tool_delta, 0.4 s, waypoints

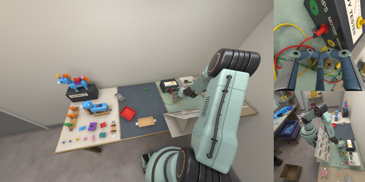R 398 715 540, -3 83 55, 78 -33 54, 1, tips 0 -8 134, 7 4 130, -6 7 135. Base. Camera 748, 0 78 62, 100 0 0

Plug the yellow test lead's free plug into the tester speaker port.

R505503502500500500499t500507495i498499499m508491492 B500500500
